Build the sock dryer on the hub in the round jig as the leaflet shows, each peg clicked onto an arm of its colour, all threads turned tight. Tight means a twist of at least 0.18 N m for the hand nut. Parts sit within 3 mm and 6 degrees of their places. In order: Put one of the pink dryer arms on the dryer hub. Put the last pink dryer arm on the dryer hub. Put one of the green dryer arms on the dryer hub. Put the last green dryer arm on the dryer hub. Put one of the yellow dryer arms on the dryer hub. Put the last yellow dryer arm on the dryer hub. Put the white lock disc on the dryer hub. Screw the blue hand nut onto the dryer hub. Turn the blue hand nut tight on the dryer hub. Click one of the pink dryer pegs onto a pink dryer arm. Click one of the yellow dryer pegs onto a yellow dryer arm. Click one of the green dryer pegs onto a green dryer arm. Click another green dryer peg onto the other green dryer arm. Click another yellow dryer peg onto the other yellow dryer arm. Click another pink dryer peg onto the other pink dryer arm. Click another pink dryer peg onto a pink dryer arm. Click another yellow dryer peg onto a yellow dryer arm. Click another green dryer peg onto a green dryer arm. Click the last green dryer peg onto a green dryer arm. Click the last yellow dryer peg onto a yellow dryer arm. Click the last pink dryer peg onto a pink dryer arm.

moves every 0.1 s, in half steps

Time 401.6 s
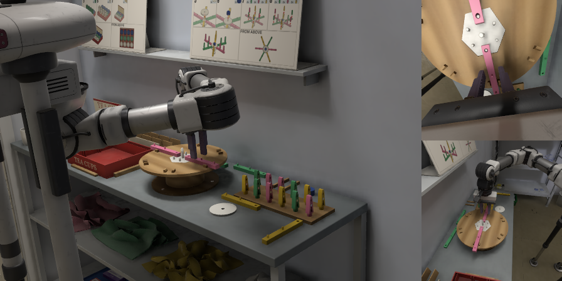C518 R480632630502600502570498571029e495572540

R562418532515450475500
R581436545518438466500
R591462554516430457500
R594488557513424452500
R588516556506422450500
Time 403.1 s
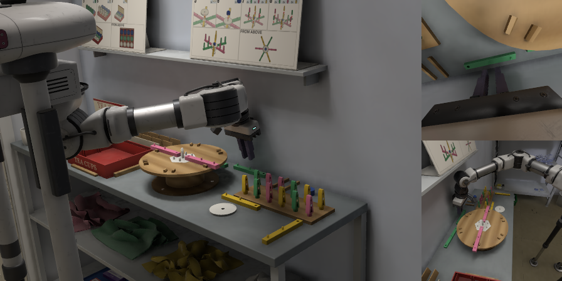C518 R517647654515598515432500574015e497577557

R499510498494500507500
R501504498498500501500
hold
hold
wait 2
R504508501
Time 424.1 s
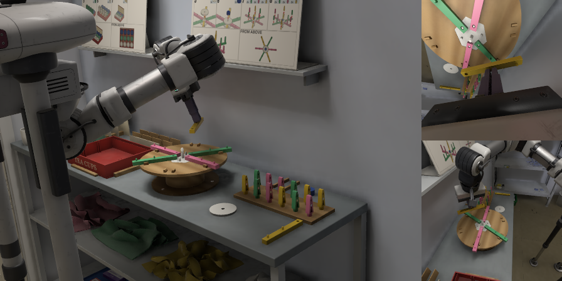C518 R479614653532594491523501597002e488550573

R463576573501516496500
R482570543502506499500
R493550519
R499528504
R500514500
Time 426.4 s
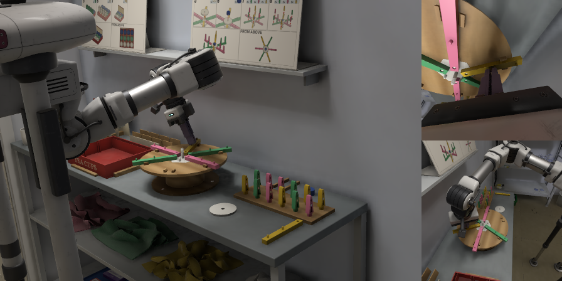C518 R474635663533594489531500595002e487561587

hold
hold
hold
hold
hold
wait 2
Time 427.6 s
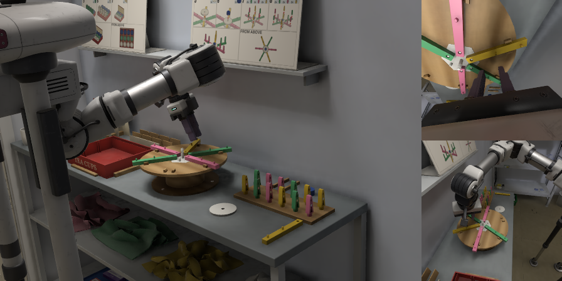C518 R479628654531595490538497592029e489557579

R554480397516542502500
R558490389518552503500
R558494389517556505500
R557496393519562507500e497504370
R554496395519566507500e489510375
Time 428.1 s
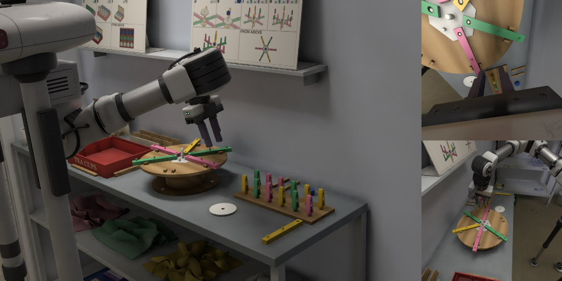C518 R493625627523597493577486562029e491555546

R554498395517568507500e482512379
R554502395517570507500
R554504397517572507500
R554504397514572508500
R554506397512572508500
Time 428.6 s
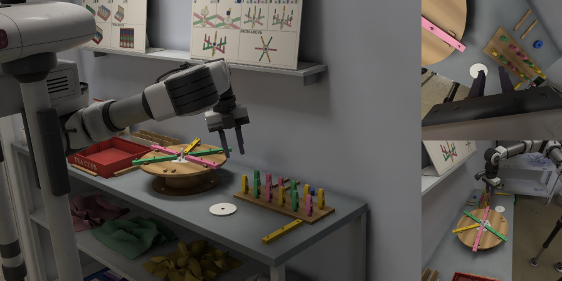C518 R506626600513599496599487502029e484558517

R554510395510570507500
R552514394510568509500
R554518395510566509500
R555524393508562508500
R555532393504558507500
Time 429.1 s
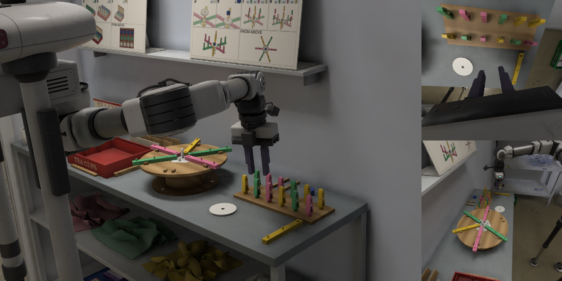C518 R520630573504600499584496446029e473562498

R554542395502552509500
R553552400502544507500
R544566417501528504500
R533574434500512500500
R521562462
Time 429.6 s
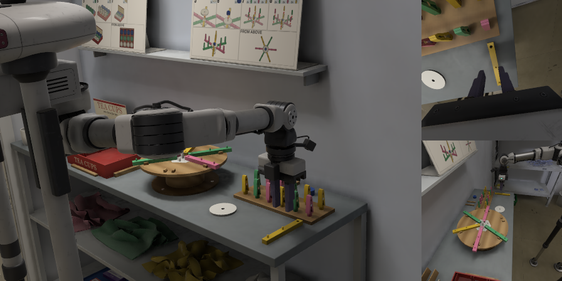C518 R531646552500600500567500426029e468570490

R509542484
R503522497
R500512500500500500500
hold
hold
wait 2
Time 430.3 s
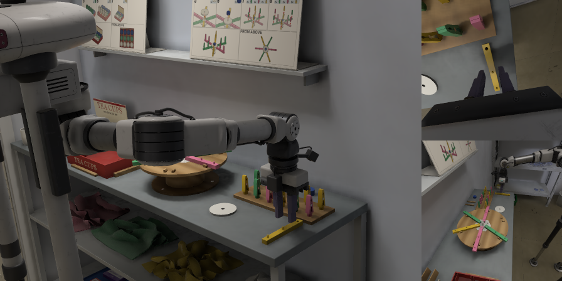C518 R532650551500600500567500426029e469574489

hold
R500510500
R500520500
R499530502
R499532502
R500528500
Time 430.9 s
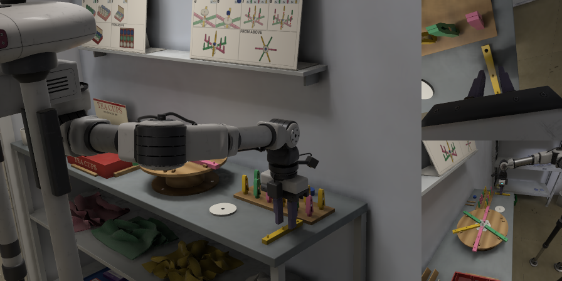C518 R531655551500600500567500426029e469576489

R500522500
hold
hold
hold
R500500500498500499470
hold
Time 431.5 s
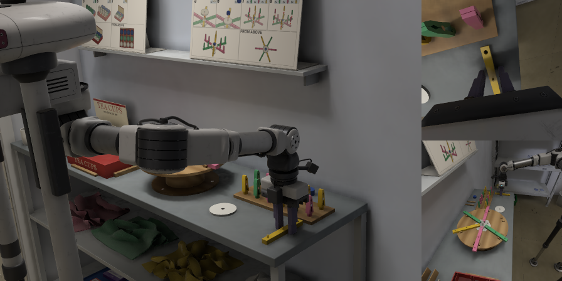C518 R531658551500600500567500426029e470578490

R500500500500500500500
hold
hold
hold
hold
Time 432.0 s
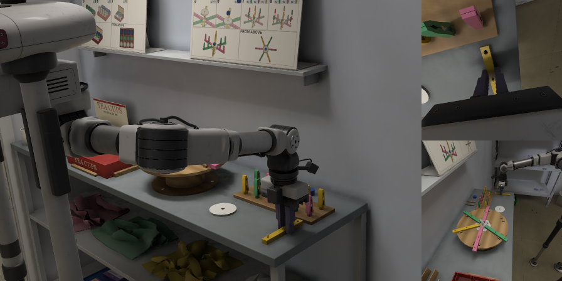C518 R531658551500600500567500426014e470577490

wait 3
R500486500
R498466501
R495434505500498500500
R486408513500494500500
R469396531500488500500
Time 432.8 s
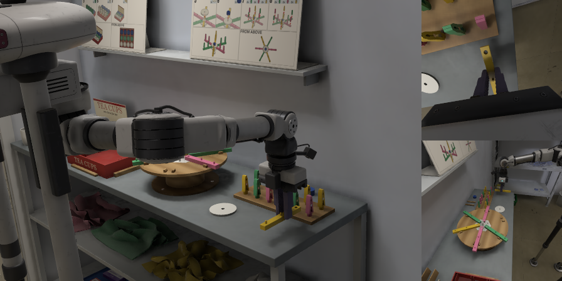C518 R530646552500600500568500427014e468571489

R451402551500484500500
R435422571499482502500e501462513
R423444582499480502500
R415464590499478502500
R412474594500478500500
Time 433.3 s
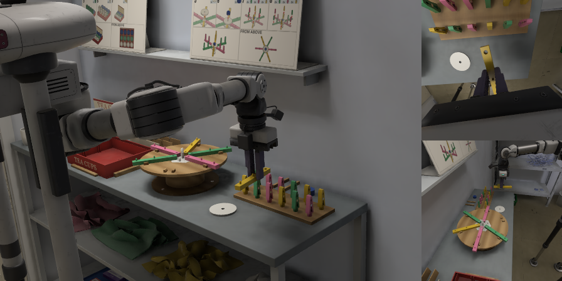C518 R514628570500600499579499439014e468561493

R409482595502478501500
R409488595501476502500
R411494596501476502500
R411498596500478500500
R411502596500480500500
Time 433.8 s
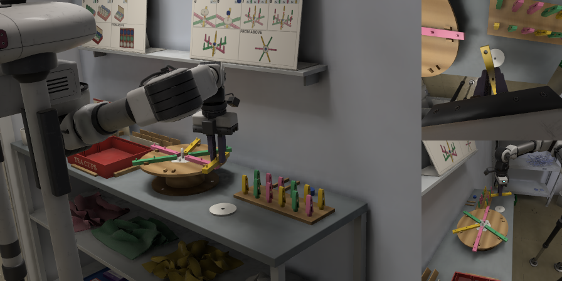C518 R491625594500600500590500456014e477556506

R409504595502480501500e549500584
R409508595501482502500e558528591
R410510593501484502500e555530602
R418518587e543516607
R427524575500496500500
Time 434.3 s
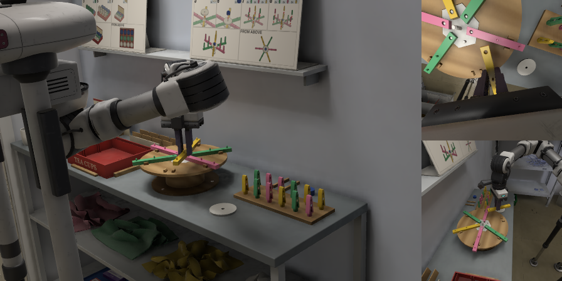C518 R468627618500600500595500469014e490559531

R451526551
R474524528
R491518510502500501500
R497510503
hold
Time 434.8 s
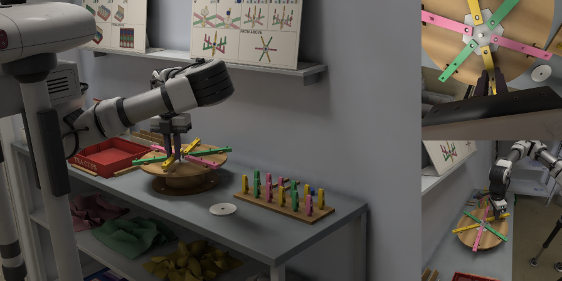C518 R461633625500600500595500470014e493560542

hold
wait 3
R500504500
R498510499500498500500
R498512499
R498512499
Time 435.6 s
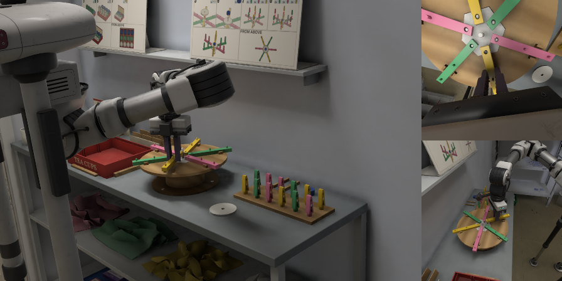C518 R461634625500600500596500470014e493561542

R498510501
R499512502
R500512500
R501512498
R500510500
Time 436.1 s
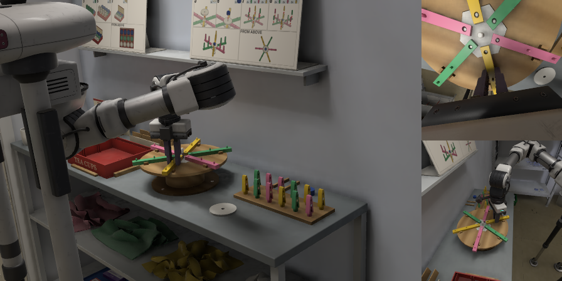C518 R461637625500600500596500470014e493562542

R500508500
hold
hold
R500502500502500501515
hold
hold
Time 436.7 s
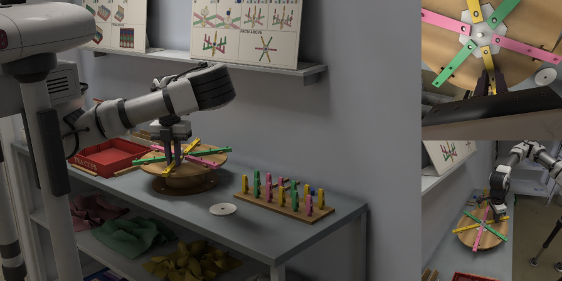C518 R461638625500600500596500470014e493562542

hold
hold
hold
hold
hold
R500484500500500500540
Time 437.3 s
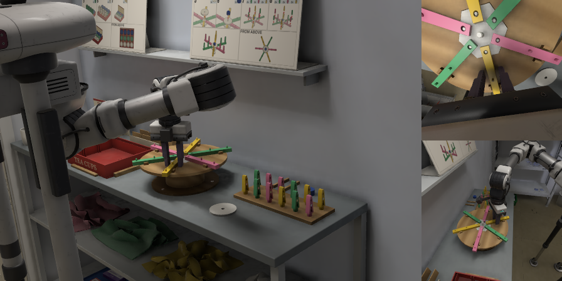C518 R461638625500600500596501470029e493563542

R504470495500498500540
R519460478500492500540
R540462455498482499540
R563470430498466499540
R579484412498452499500
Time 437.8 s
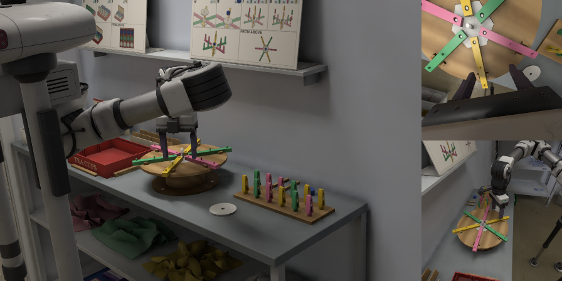C518 R468630617500600500599500483081e490560530

R583500405500444500500
R583512405500440500500
R580532408498440499500
R574552415498444499500
R558576435499456498500
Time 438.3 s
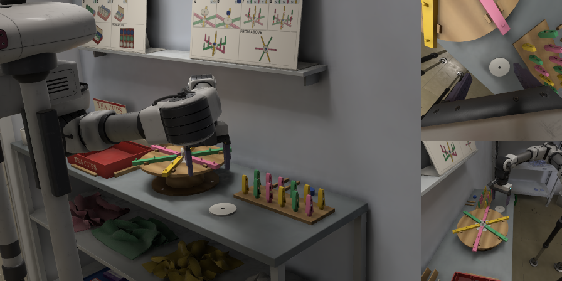C518 R488635593499600500594501533092e480571504

R539588457499468498500
R519574478
R508548492498494499500
R502522499
R499510502
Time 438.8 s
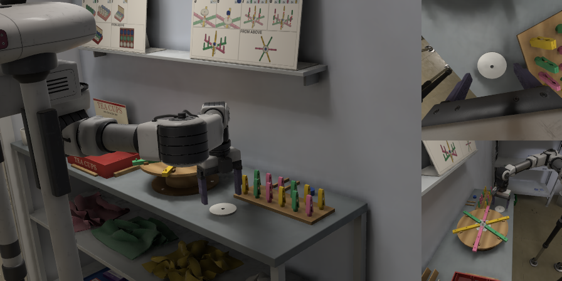C518 R494650587500600499589500546092e479579500

hold
R500502500
hold
R500500500
hold
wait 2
